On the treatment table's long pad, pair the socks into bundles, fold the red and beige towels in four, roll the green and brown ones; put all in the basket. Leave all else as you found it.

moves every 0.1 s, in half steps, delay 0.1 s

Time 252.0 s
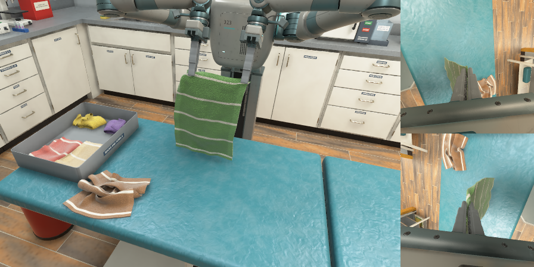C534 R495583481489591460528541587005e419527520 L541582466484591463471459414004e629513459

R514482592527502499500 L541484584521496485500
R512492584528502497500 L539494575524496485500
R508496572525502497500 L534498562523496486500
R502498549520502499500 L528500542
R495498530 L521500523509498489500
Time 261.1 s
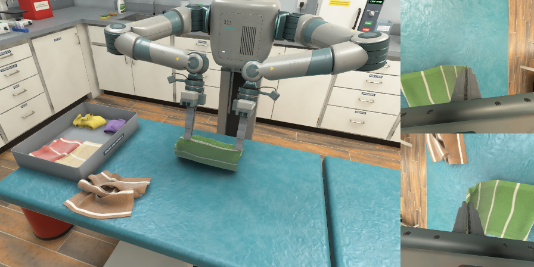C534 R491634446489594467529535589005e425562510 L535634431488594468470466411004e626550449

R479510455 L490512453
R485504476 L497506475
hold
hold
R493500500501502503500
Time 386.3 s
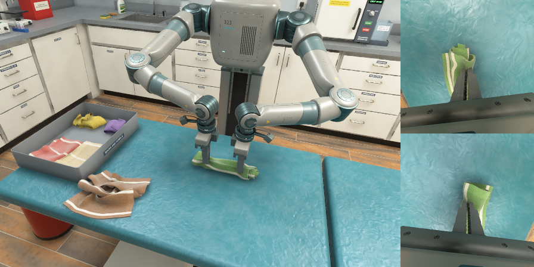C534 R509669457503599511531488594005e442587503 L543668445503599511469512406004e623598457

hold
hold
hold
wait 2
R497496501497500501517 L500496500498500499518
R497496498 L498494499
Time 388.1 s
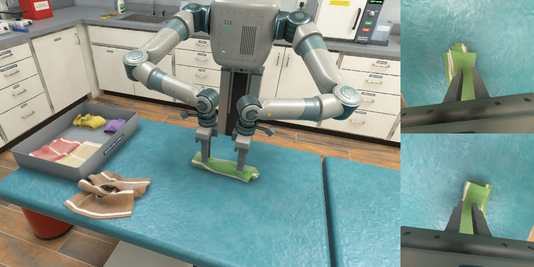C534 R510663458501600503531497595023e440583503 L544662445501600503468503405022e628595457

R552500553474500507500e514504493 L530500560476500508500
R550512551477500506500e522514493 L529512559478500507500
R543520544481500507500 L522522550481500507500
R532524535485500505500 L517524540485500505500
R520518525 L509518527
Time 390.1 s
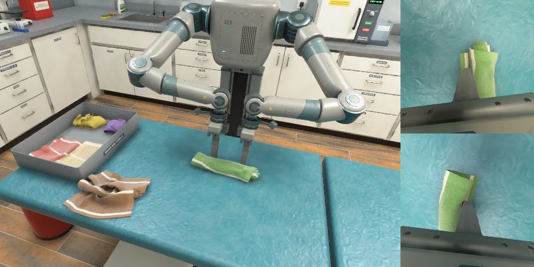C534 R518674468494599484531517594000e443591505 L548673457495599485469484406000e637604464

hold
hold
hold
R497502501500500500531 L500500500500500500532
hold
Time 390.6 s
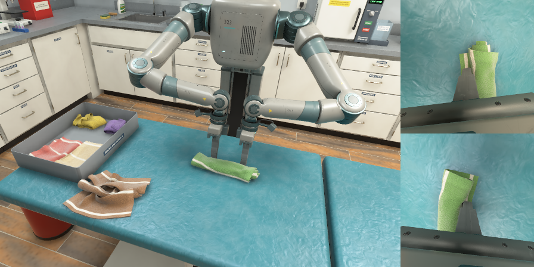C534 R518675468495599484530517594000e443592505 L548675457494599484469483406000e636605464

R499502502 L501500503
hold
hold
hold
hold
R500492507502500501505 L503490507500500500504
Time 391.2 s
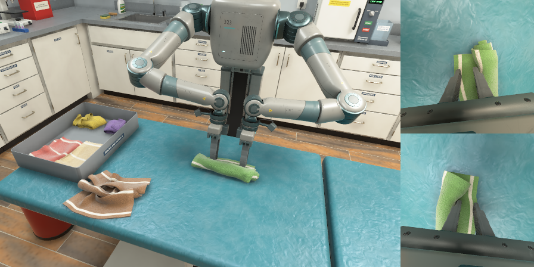C534 R518674467495598484530517594031e443591505 L548674457494599484469483406032e636605464

R501478510503500499500 L503474509503500499500
R499454509508502498500 L501450506509500497500
R496432502515502495500 L498430499516500494500
R490428493523500494500 L492430490523500491500
R484442487530500491500 L489442481528500490500
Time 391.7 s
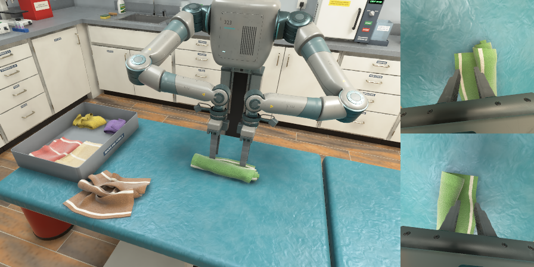C534 R518668468496599489531512594036e442588504 L548667457496599490469489406036e636602462

R479460474534500488500 L482460469533500490500
R475476465536500488500 L479474458535500490500
R473486457536500488500 L475486450536500488500
R472494451536500488500 L474494448536500488500
R472508451534500488500 L474508448533500490500
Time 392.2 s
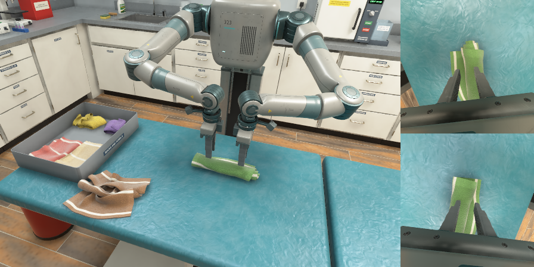C534 R513661462503599512531487594036e442583502 L545661450504599513469513406036e627596457

R476524453528500490500e546512480 L478524450529500492500
R481544466520500491500 L483544463520500494500
R490558479512500496500 L491558477512500496500
R495560492 L497560493
R499554502 L500552500501500498500
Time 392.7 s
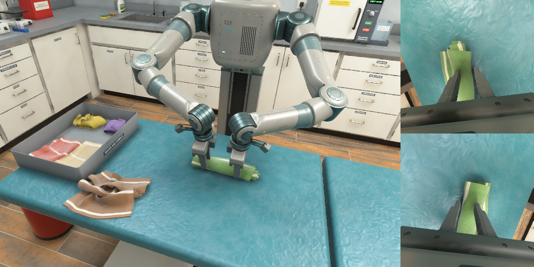C534 R509669454510595530530469590036e451588499 L541669441510595530470531410036e612598456

R501534503 L500534504
R500520504
L501508503
hold
hold
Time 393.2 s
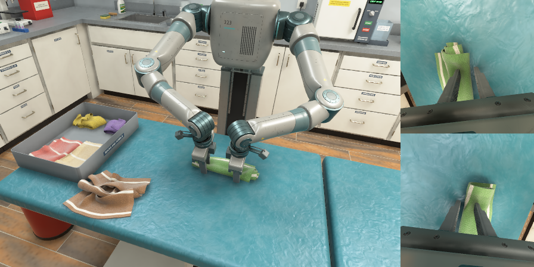C534 R509673454510595530529469590036e452590499 L541673442510595530470532410036e611599457

hold
R498504503500500500495 L501504503499500502495
hold
R497506501497500501495 L500504500497500501495
hold
R497506501497500501495 L500504500498500499495
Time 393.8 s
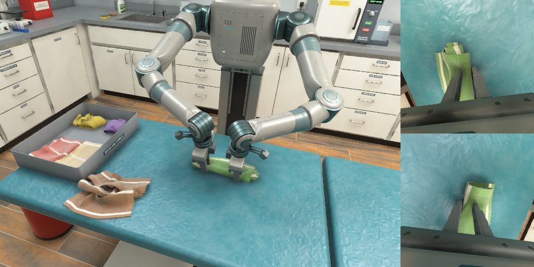C534 R510673454510595530529468590027e452590499 L541673442510595530470532410027e611600457

hold
R497508501499500502495 L500504500500500500495
hold
R497508501499500502495 L500504500497500501495
Le501496498
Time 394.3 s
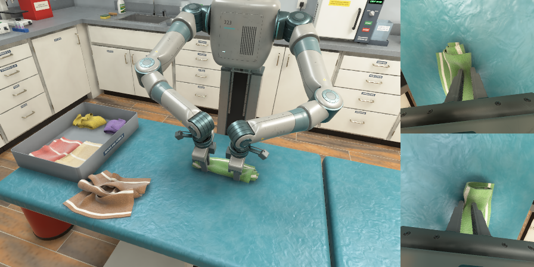C534 R510673454510595530529468590021e452590499 L541673442510595531470532410018e611599457

R496508502497502501495 L502504501497500501495
hold
L502504501500498500497
hold
R496508502499500502495 L503504502500500500497
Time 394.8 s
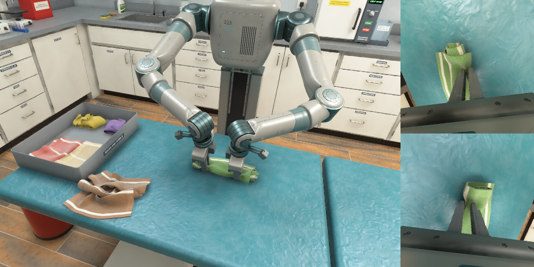C534 R510673454510595530529468590017e452590500 L541673442510595530470531410009e611599456

hold
hold
hold
R496508502496500502495
hold
R496508502496500502505
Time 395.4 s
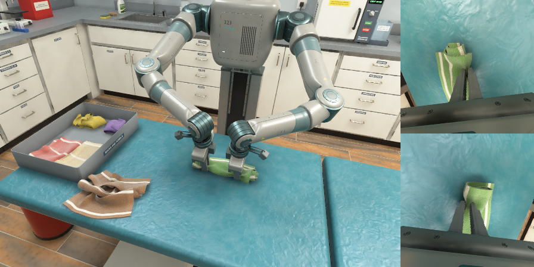C534 R510673454510595530529468590014e452590499 L541673442509595530470532410006e611599456

R496508502499500502500
hold
hold
hold
hold
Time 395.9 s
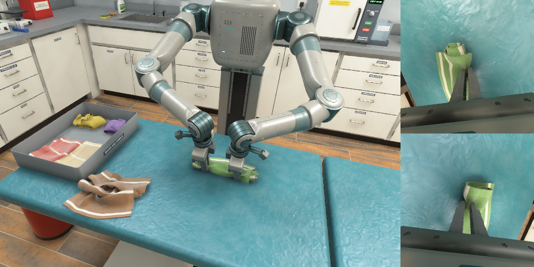C534 R510673454510595530529468590014e452590499 L541673442509595530470532410006e611599456

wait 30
R498510503499500502505
hold
hold
R494500494493500503500 L500496493493500500500
R491490485485500505500 L498488484486500503500
R490486479475500510500 L495482478477500506500
R489482481466500512505 L494480480467500510505
R493480488461500513500e460472510 L496478488462500511500
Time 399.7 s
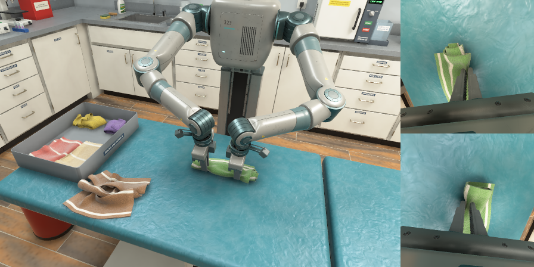C534 R509672451507597523530476592013e449588500 L540672439508597523469525408005e614597456

R497476498458500513505 L499476497458500513500
R498474506458500513500 L502474504458500513500
R501476513458500513500 L505474510458500513505
R504474517459500512505 L506476516460500514500
R505476522461500513500 L506478523460500514500
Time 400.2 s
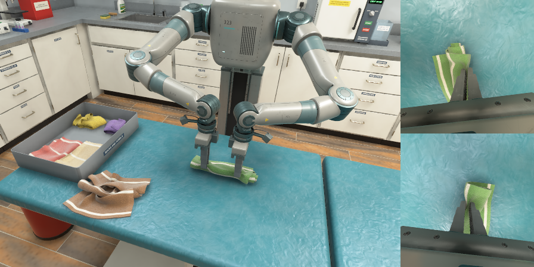C534 R508668451499600498531502595012e442584502 L540668438500600498468498405005e623597457

R509478527461500513500 L509482527459500512500
R508484532460500514500 L511486531459500512500
R509488534458500513500 L510490533459500512500
R510492535458500513500 L510492535458500513500
R512494536459500512500e512522500 L511494538458500513500
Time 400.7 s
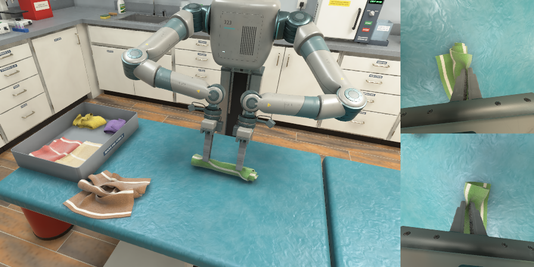C534 R510664456489594468529534589011e439584505 L542664444489594468470467411005e634600461

R511496538459500512500 L513496539458498513500
R512500541459500512505 L513502542460500514500
R512508544460500514500 L514506545460500514500
R514516548461502513500 L515514550461500513500e515554539
R515522550464502512500 L516520553462500511500e509558541
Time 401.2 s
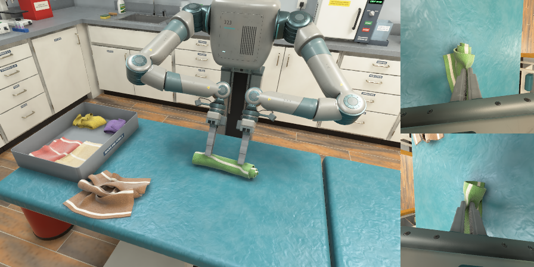C534 R512664463482582445525557578011e442590504 L544665451481582446474443422005e638607466

R516528549467500510505 L516524553467500510500e507554540
R514528545476500508500 L513526546476500508500
R509522530485500505500 L508518532485500505500
R504512517493500503505
R500506507
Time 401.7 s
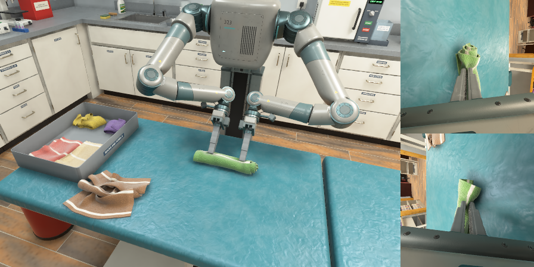C534 R515669471476567430521574564010e451601505 L547669460476568431478427435005e640617473

R500502504500500500500 L501502503
hold
L501500503
hold
R498500503503500499500 L501498506
R500502504 L501498506503498499500
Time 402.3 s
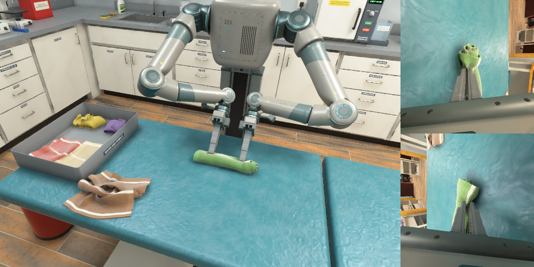C534 R515670472476567429520575563009e451603506 L547670461476567430478426436005e641618474

R500502504504500498505 L501498506
hold
hold
hold
hold
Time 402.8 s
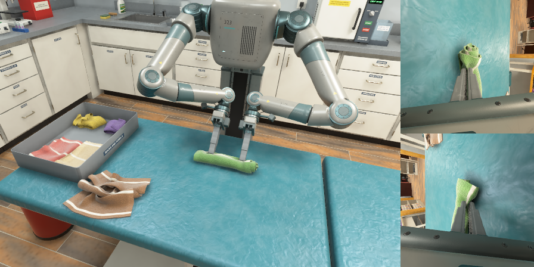C534 R516670473477568430521573565009e451602506 L547670461477568431479427435005e640618474

hold
R498498503503502499525 L501498503501500498525
L502498504504500498500
R501496503503500499500
hold
L498498503
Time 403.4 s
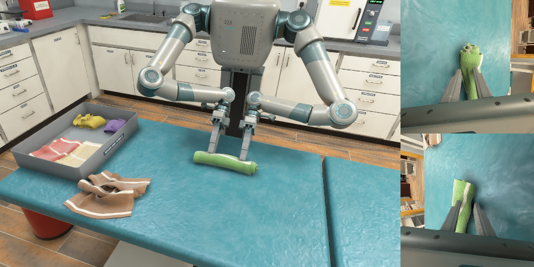C534 R515670473477569431521572566034e450602506 L548670461477570432478428434030e640618474

hold
hold
hold
R503498514503500499500 L503498514503500499500
R506496528507500497500 L508498524506500499500
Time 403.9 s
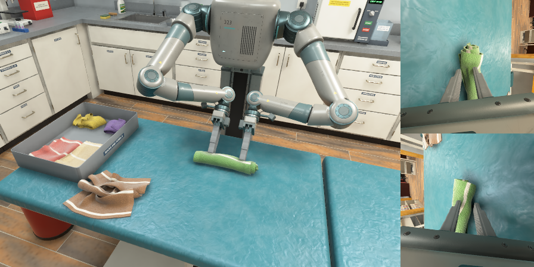C534 R516670473477569432521572566034e450602506 L548670462477570432478429433030e640618474

R510496535512500496500e500500500 L510498533509500497500
R509494537515500495500e498496499 L512496534513500494500
R510494533518500495500 L510496533518500495500
R508494529518500495500 L506494528519500493500
R506494520 L504494519
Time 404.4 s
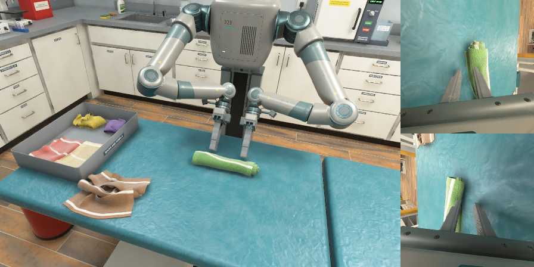C534 R518669479480576439524564573034e450602506 L550669468479577439476436427030e640618474

R501496513508500498500
R501498506 L501496506503500499500
hold
hold
hold
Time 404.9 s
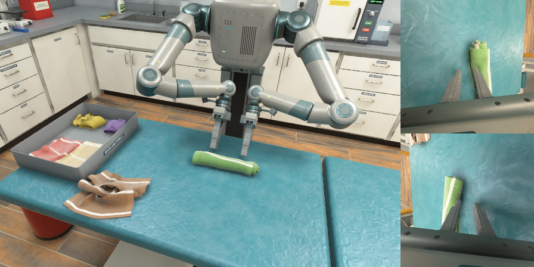C534 R518669481480579442524562575034e450602506 L550669469480579442475439425030e640617473

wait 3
R501486503504500498500 L505482503504500498500
R502474501509500497500 L513462501509500497500
R504460498516500494500 L523438498516500494500
R506456494522500493500 L533422493522500493500e527428462
R509460489524500492500 L542416487524500492500
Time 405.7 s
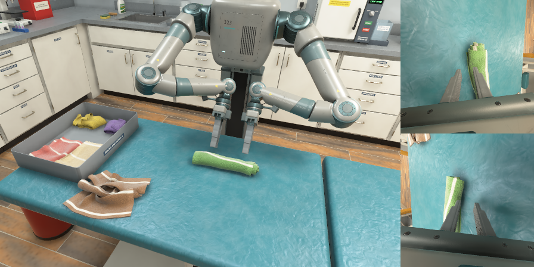C534 R518666480482581445525558577034e448599505 L552664469481581445474442423030e641614471

R511466486524500492500 L546416480526500493500
R515474481524500492500 L552420472525500490500
R515476476524500492500 L556422465525500490500
R517480470524500492500 L559426457525500490500
R519482467525500490500 L561428449526500493500
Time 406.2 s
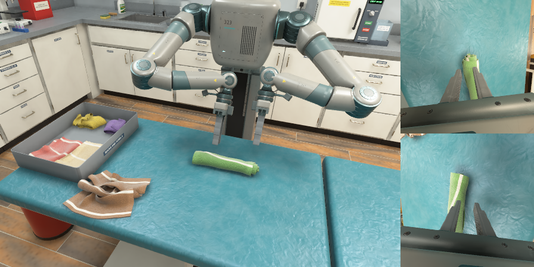C534 R521659477487591461528541587034e446591503 L562647463487591461471459413030e652593465

R522486462525500490500 L564434441526500493500
R524488459524500492500 L566438435526500493500
R523492460522500493500 L559448438522500493500
R520494465516500494500 L549460446518500495500
R511496479 L532474466
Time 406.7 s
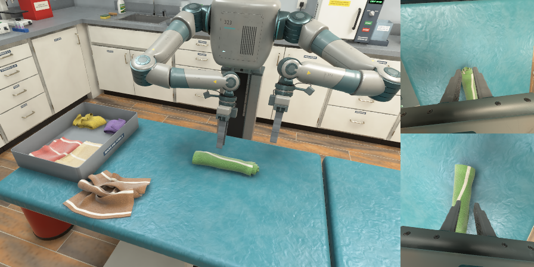C534 R525657469491597476530526592034e448588501 L574636452492597476469475408030e663581466

R505496489504500498500
R501498498
hold
hold
R502498494506500499540
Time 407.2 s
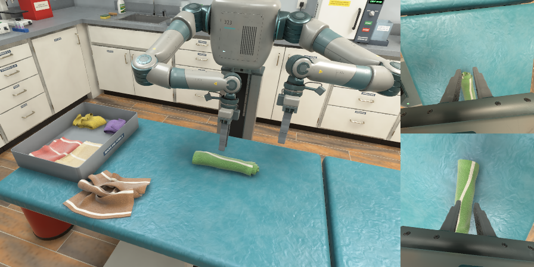C534 R527657466493598480530521593034e449587500 L578633447493598481469479407030e666578468

R506498487509500497540
R510500478518500495530
R512504474522500493500
R514510475522500493500
R513518480520500491500
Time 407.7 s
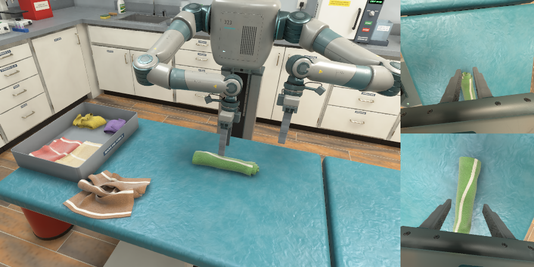C534 R528658463495599488531513594082e451587499 L578633447493598480469479407030e666578468

R509526487515500495500
R504530493509500497500
R502524497
hold
hold
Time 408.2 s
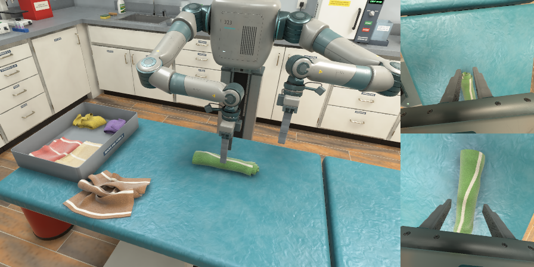C534 R530663460499600498531502595082e454590498 L578633447493598480469479407030e666578468

hold
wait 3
R498496503
Re499492497
hold
hold
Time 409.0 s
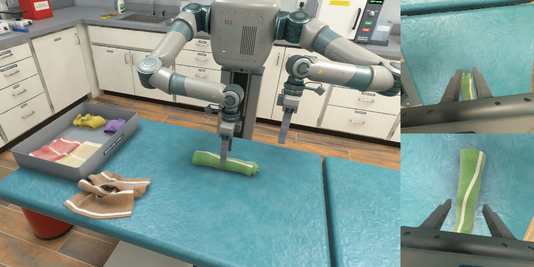C534 R530663460499600498531502595082e454589498 L578633447493598480469479407030e666578468

hold
hold
R498514503
R499530502
R499544502
R499548502
